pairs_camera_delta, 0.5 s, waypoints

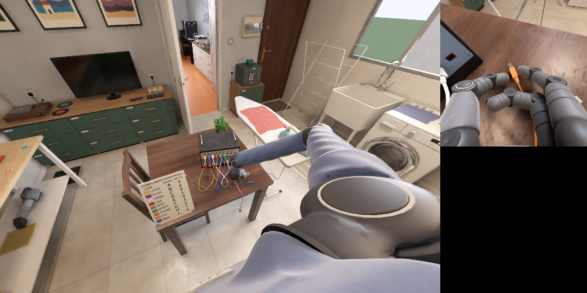R 177 196 1203, 34 9 94, 76 56 -33, 0, tips 0 -20 169, 15 17 178, -15 -25 119. Base. Camera 1738, 0 -72 -69

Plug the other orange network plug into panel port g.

position x=+0 y=+0 z=+4 rotation rx=+0.4 ry=+0.1 rz=+0.2 thumb thumb_x=+0 thumb_y=+0 thumb_z=+0 index index_x=+0 index_y=+0 index_z=+0 middle middle_x=+0 middle_y=+0 middle_z=+0 | base forward=+0 left=+0 turn_left=+0.0
